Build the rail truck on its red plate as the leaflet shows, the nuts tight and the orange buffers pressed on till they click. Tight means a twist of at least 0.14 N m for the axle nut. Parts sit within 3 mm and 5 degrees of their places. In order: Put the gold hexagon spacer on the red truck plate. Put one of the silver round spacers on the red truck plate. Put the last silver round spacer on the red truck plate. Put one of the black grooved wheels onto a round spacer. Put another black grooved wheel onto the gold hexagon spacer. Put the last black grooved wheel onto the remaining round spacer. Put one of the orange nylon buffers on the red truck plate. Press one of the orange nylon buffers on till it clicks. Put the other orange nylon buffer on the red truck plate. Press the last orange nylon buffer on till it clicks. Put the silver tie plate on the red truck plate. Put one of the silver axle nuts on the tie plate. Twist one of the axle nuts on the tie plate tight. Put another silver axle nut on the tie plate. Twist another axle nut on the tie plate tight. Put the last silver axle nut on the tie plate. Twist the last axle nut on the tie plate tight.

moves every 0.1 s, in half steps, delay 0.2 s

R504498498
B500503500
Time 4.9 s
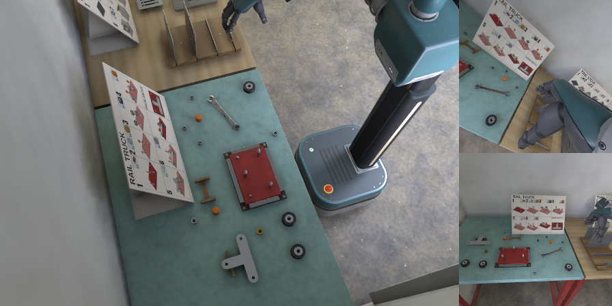C565 R517740470501600500404501471096t515488623i521606624m504606625r487607622l472604602e584670545

B502511500
R502500497 B504523500
B505534500
B507544500
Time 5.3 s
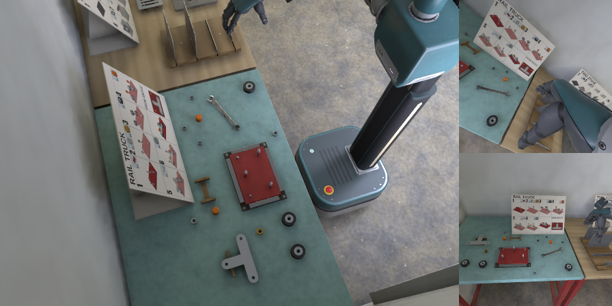C565 R517740466501600500404501471096t515488623i521606624m504606625r487607622l472604602e584670540

B508553500
B509559499
B510563499
B510565499
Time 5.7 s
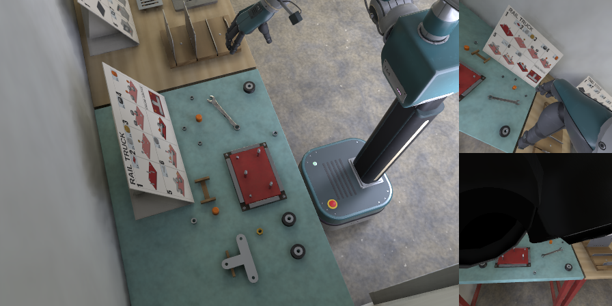C565 R520740447501600500404501471096t515488623i521606624m504606625r487607622l472604602e586670525

B510566500
B510565500
B509561499
B508555499
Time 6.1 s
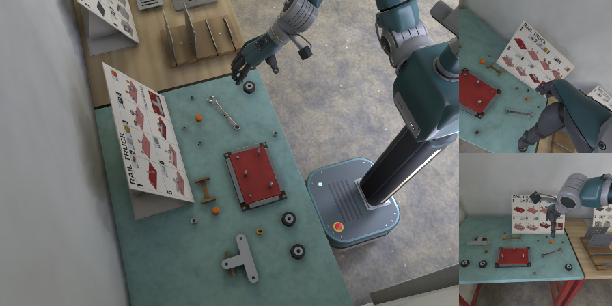C565 R524740416501600500404501471096t515488623i521606624m504606625r487607622l472604602e591670491

B507548500
B506540500
B505530500
B503518499
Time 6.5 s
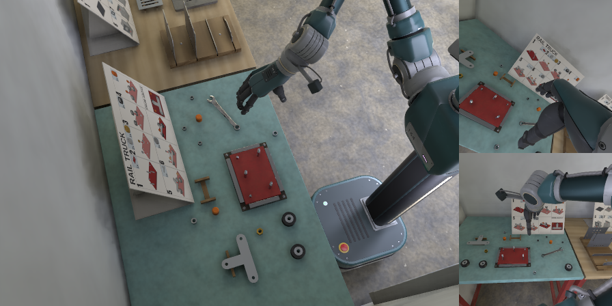C565 R527740395501600500404501471096t515488623i521606624m504606625r487607622l472604602e595671470

B501507500
hold
hold
hold
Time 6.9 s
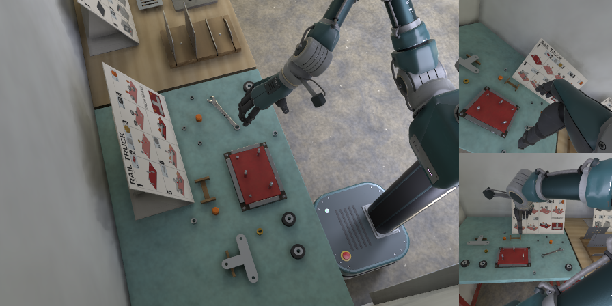C565 R528740390501600500404501471096t515488623i521606624m504606625r487607622l472604602e596671465

hold
hold
hold
hold
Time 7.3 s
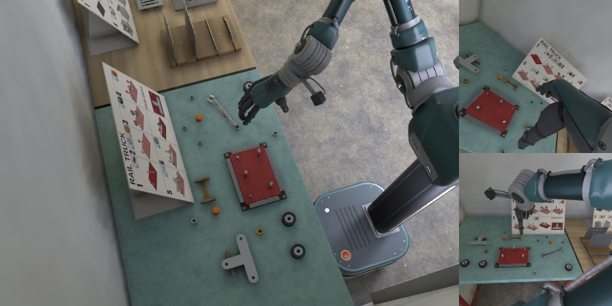C565 R528740390501600500404501471096t515488623i521606624m504606625r487607622l472604602e595670465

hold
E492500
E468501
E435502
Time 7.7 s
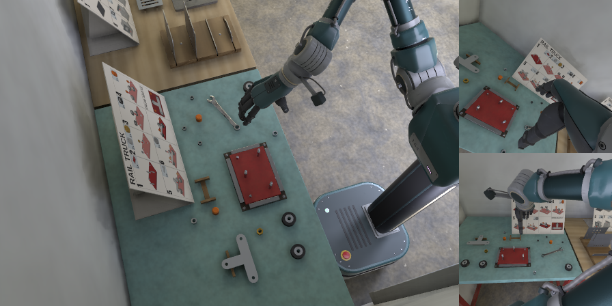C565 R528740390501600500404501471096t515488623i521606624m504606625r487607622l472604602e595670465

E404503
E386503
E385503
E404502
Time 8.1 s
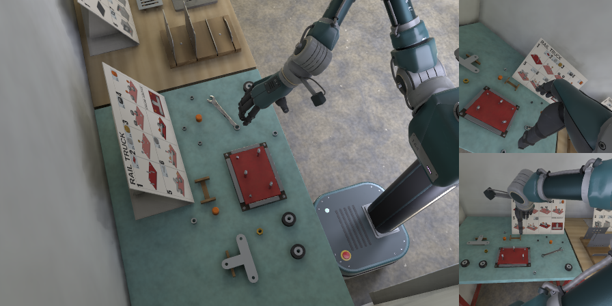C565 R528740390501600500404501471096t515488623i521606624m504606625r487607622l472604602e595670465

E438502
hold
hold
hold
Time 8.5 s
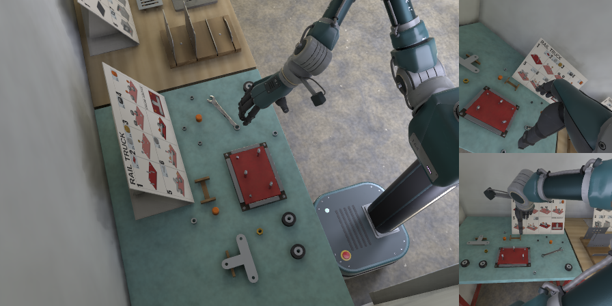C565 R528740390501600500404501471096t515488623i521606624m504606625r487607622l472604602e595670465

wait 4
Ri499500500m500495500r500499500
Ri497500500m500471496r500482501l500495503
Ri495500500m501447477r501452490l503467506
Ri495500500m502448460r502438461l507440489
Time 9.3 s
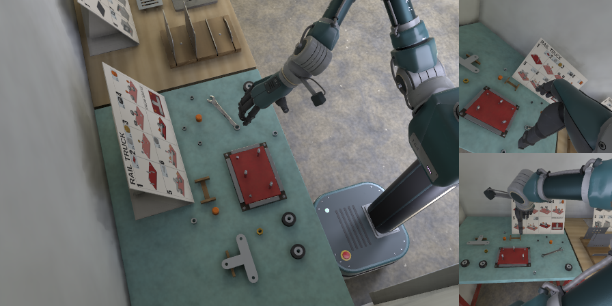C565 R528740390501600500404501471096t515488623i521606624m504605625r487606622l472604602e595670465

Rm502469456r502456449l507443460
Rm501489472l502471455
Rr501498481l501495470
Rm500499496
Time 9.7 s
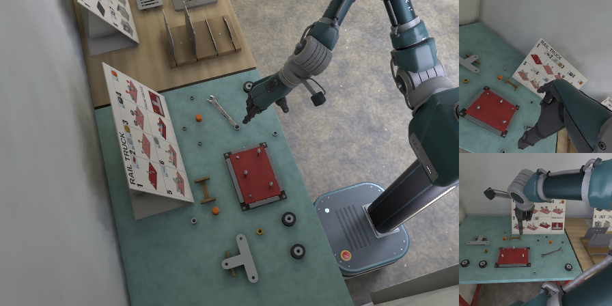C565 R528740390501600500404501471072t515488623i515605624m506545581r489540578l478538580e595670465

Rr500500495l501500496
Rr500500498
hold
hold
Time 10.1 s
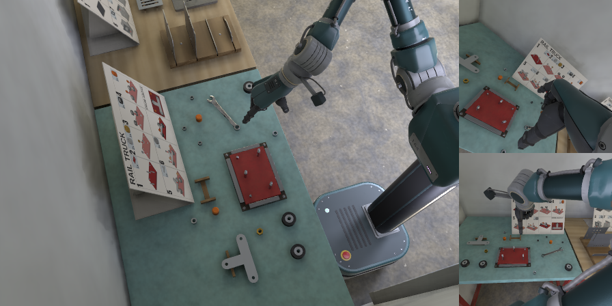C565 R528740390501600500404501471072t515488623i515605624m506543574r490540566l479539560e595670465

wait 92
R502498500
R500498508500504500500
R497498522498508502500
R494498536496512502500
R492500548496516502500
R491502559496520500500
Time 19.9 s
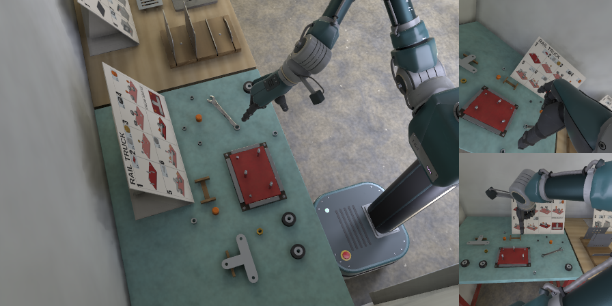C565 R527740393500600499403500475072t515488623i515605624m506543574r490540566l479539560e597673468

R493506564494522500500e530536541
R493512568492524500500e530546545
R497520572490526498500e530558547
R499530568488526497500e526568547
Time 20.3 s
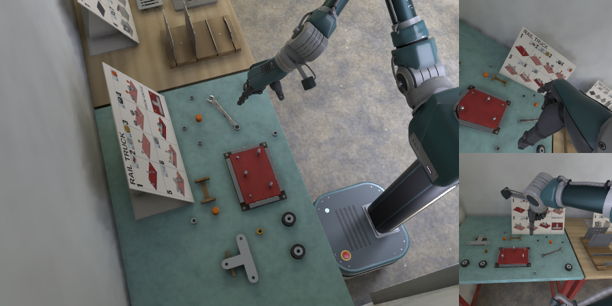C565 R525741406499600494401499490072t515488623i515605624m506543574r490540566l479539560e603681477

R501540560488526497500e522578545
R502550548488524495500e514588539
R503558530486520493500e506594532
R505564512486518491500e495600524
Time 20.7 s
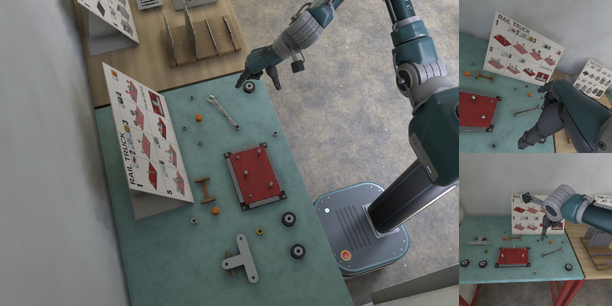C565 R524748421500599485400501509072t515488623i515605624m506543574r490540566l479539560e608697486

R504568490485514489500e481602513
R500570468488508491500e468596504
R499566448492504490500e460592492
R501558432494500492500e449580482
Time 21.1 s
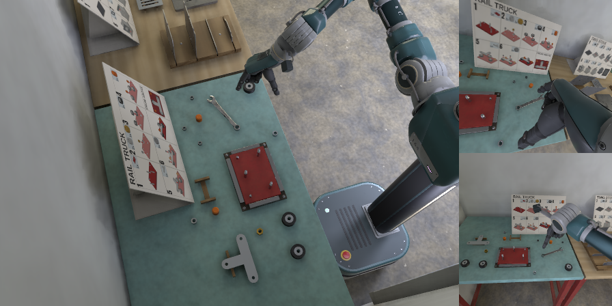C565 R524762422504596473403510520072t515488623i515605624m506543574r490540566l479539560e604719489

R502550418496494492500e443568473
R501538406498490496500e434560461
R503532400502488498500e430550453
R505522398504488500500e427532447
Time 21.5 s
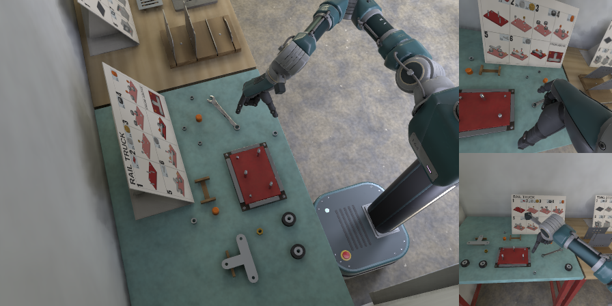C565 R524774406511594469403517518072t515488623i515605624m506543574r490540566l479539560e591735482

R505512402506486504500e429518445
R508504408510486508500e431508441
R510498415512486509500e437500443
R510494423510486510500e445490447
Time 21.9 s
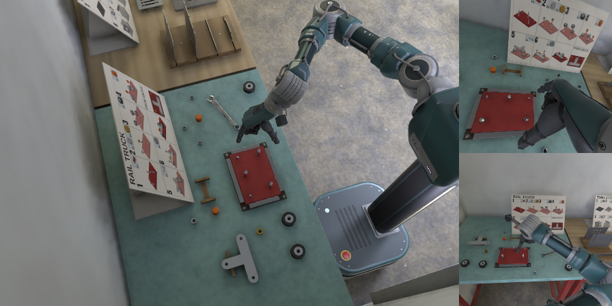C565 R525779386513596474402515509072t515488623i515605624m506543574r490540566l479539560e575740470

R511492433511488512500e451482448
R509490443511490512500e458478452
R508490452511490512500e466484460
R506492462510492510500e472484465
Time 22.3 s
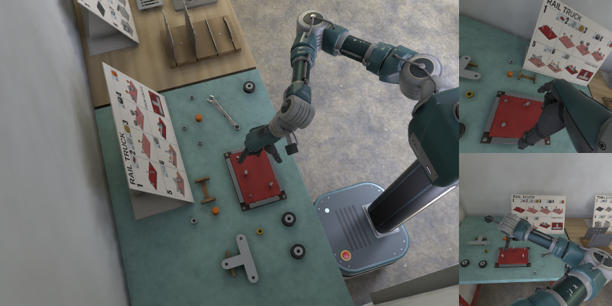C565 R526778370507598483400507500072t515488623i515605624m506543574r490540566l479539560e564737458

R507492472508494508500e481486475
R505492480504496508500e487484481
R503496488502498504500
hold
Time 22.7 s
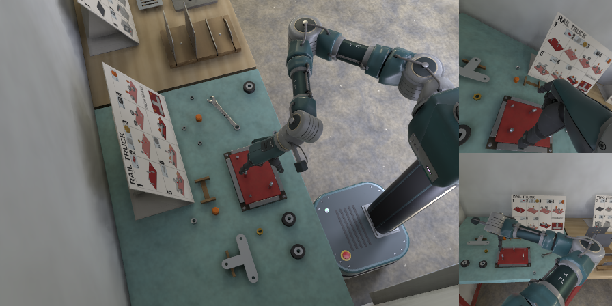C565 R527776363502599490400501495072t515488623i515605624m506543574r490540566l479539560e559734452

hold
hold
hold
hold
R504498498
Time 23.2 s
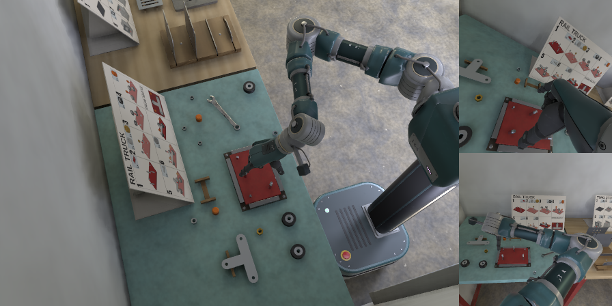C565 R527776362501600490400500495072t515488623i515605624m506543574r490540566l479539560e558733451

R506498498
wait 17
R501504488t500502501i500494502
R503512476t500507502i500487502
R502518464t500512501i500484501
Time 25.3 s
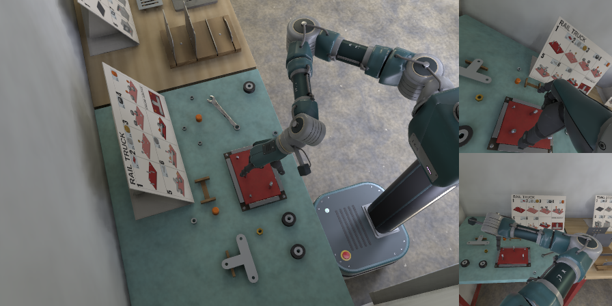C565 R527776362501600490400500495072t515488623i515605624m506543574r490540566l479539560e558733451

R502522456500502502500t500513501i500488500
R502526450498504502500i500491500
R501528448498506500500i500489500
R501526448498504500500t500504499i500489500
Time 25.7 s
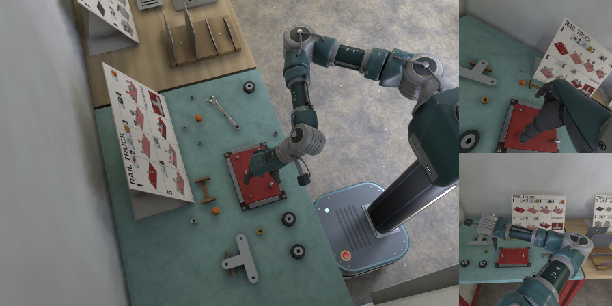C565 R527780354500600490400500496049t515501626i515588625m506543574r490540566l479539560e554737442

R501526448498504500500t500508499i500491499
R501528448498504500500t500509500i500495500e488516453
R502530450498504502500t500510500e490514452
R502530452498504502500t500501500i500500501
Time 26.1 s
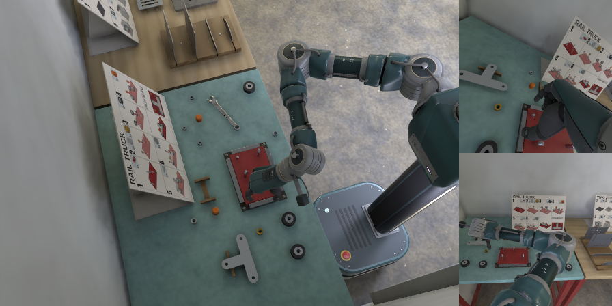C565 R527786343500599489400500499036t515509625i515576625m506543574r490540566l479539560e551741431

R504534454496504500500t500507499i501490498m500500499r500500499l500500499
R502540458496504500500t500501500i500499500m500501500
R502544464498504500500t500505500
R503542472498504502500t500507499i500497499
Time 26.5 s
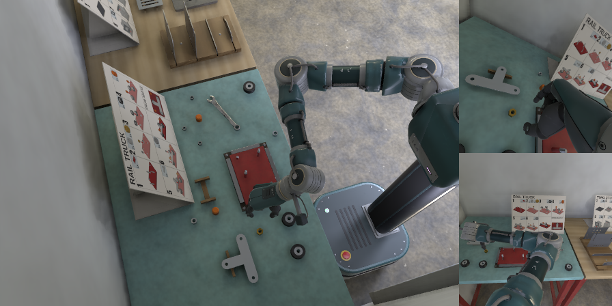C565 R527794333500599487400500502026t515516624i516570625m506543574r490540566l479539560e550746421

R503538482498504502500t500503500i500501500r500500501
R502530492
R502520498e502504498
R502510500
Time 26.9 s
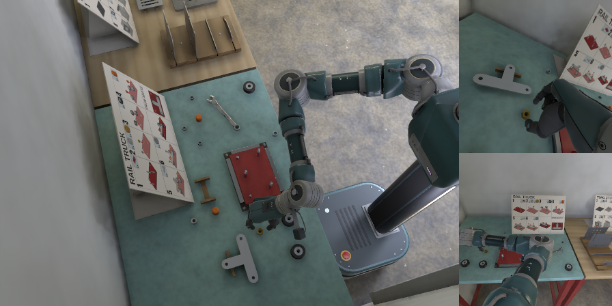C565 R526802328499599486400500505022t515521624i516571625m506544574r490540566l479539559e551751417

hold
hold
hold
R504510498500508500500t500505500i500495500
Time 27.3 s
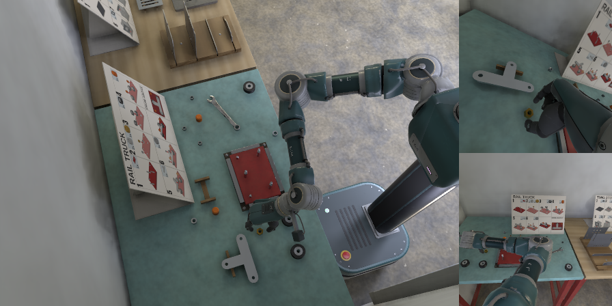C565 R526805328499599486400499505024t515519624i516573625m506544574r490540566l479539559e551751417

R504520496500514500500
R504522496500512500500t500505500i500495500
R504516498t500505500i500495500
Rt500505500i500495500
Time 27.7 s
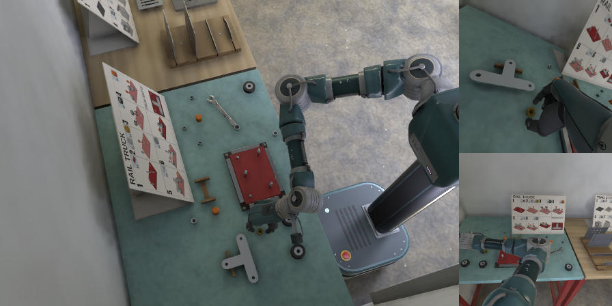C565 R527808328498599486401500512018t515524625i516569626m506544574r490540566l479539559e552753415

R502502500t500505500i500495500
Rt500505500i500495500
Rt500505500i500494500
Rt500505500i500494500
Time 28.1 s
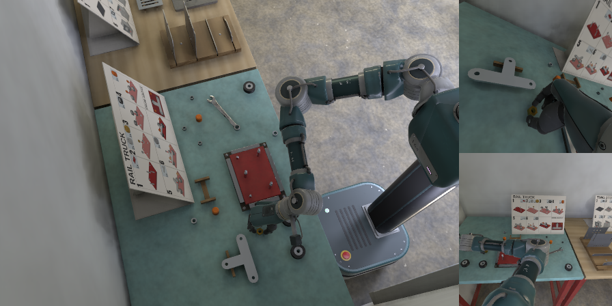C565 R527809328498599486401499512009t515530625i516563626m506544574r490540566l479539559e552754415

Rt500503499i500496499r500501499
Rt500508497i501492497m500500498r500501498l500500499
Rt501513496i502487495m500500497r500500497l501500497
R502496500t501514496m500500497r500500497
R500480510t501514496i502487496m500500497r500500497l501501497
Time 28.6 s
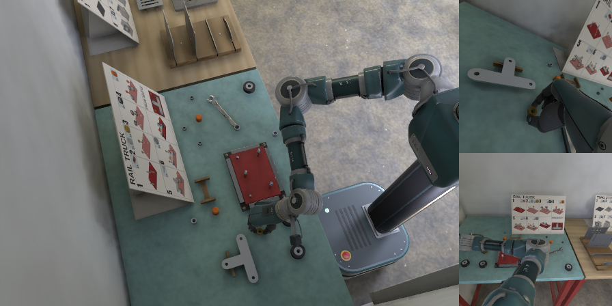C565 R527809328498599486401500512007t515531624i515560626m506544573r490541565l479539559e552754415

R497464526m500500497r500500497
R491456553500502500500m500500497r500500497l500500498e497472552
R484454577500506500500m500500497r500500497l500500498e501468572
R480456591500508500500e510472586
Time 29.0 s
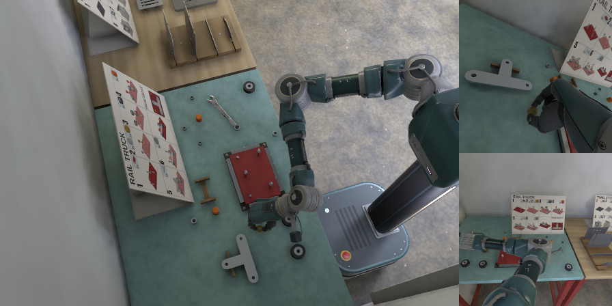C565 R526804332498599486401499512006t515531624i516560626m506544569r490540561l479540555e551751421

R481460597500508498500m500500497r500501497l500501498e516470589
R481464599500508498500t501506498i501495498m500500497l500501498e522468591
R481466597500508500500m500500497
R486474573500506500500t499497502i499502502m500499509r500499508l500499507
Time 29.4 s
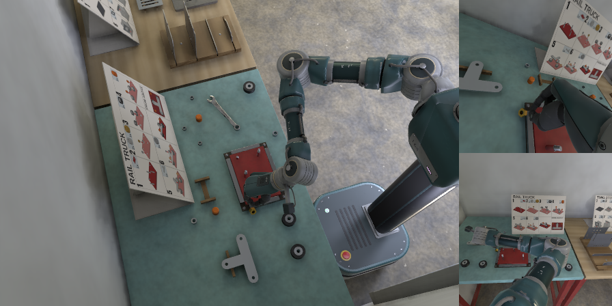C565 R522796349497599485402500517000t516540622i517551623m506545567r490540559l479540553e553746435

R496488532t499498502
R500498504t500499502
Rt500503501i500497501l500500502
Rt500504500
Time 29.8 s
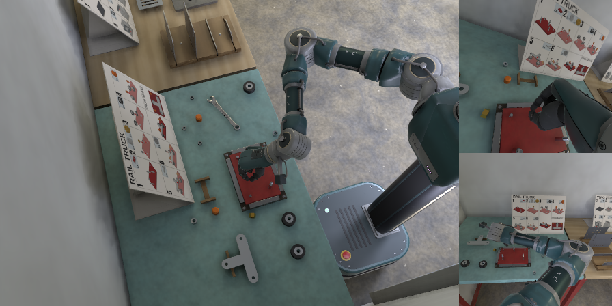C565 R519791364497599485402500521000t515538624i516553625m506543573r491540565l479539558e558742448

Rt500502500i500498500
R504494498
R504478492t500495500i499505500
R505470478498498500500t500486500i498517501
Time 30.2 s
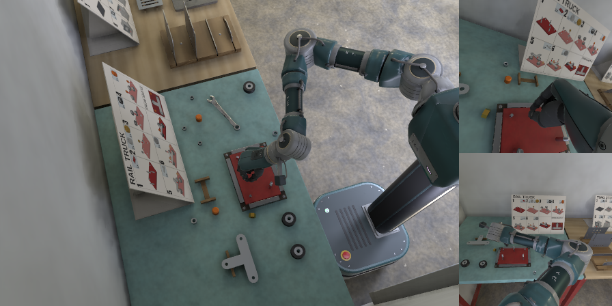C565 R518791364497599485402500521000t515540625i516553626m506544574r490540566l478539559e558741448

R508488452492496502500t500482500i499518500
R511516431486494503500i499515500
R510540423482494503500i500507499
R511550429482494503500e496536468
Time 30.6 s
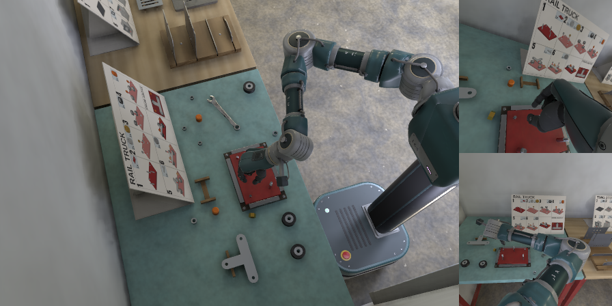C565 R519788357497598481402500519016t515525625i515568626m506544575r490540566l478539559e556743443

R509554443482492503500e503534480
R508550460480492505500e510532496
R505542480480494505500
R504530494484494503500
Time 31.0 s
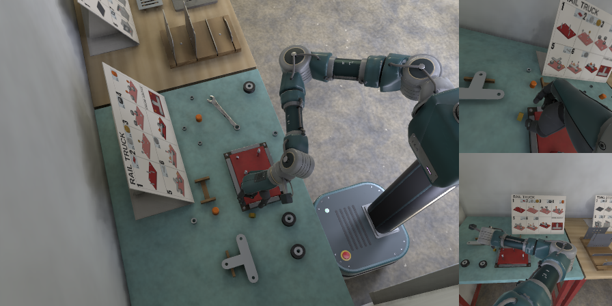C565 R521799343496595469401501514022t515521625i515572625m506544575r490540566l478539559e556751438

R502514500490496502500
hold
hold
R504512498t500503500i500499500
